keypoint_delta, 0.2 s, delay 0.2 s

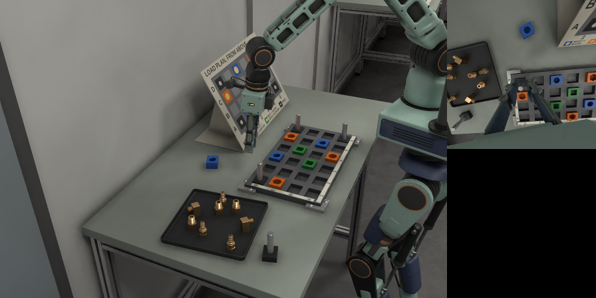R 51 735 1215, -9 99 4, 29 -1 96, 22. Base. Camera 871, -2 53 85, 100 4 0

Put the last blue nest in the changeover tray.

R409532577522500459516500525 B500500500
